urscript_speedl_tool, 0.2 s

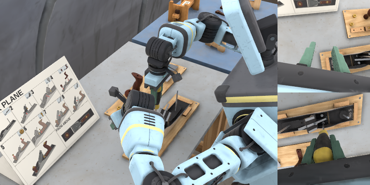R 65 832 993, -1 100 -1, -50 -2 -87, 29. L -68 845 872, -34 82 45, 79 -1 61, 38. Base. Camera 1025, 0 63 78, 100 0 0

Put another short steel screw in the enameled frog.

speedl(in_tool([0.000, 0.000, 0.000, 0.01, -0.03, 2.00]), a=5) # right
rq_move(255) # right
speedl(in_tool([0.000, 0.000, 0.000, 0.00, 0.00, 0.00]), a=5) # left
rq_move(166) # left
set_base([0.000, 0.000, 0.00])
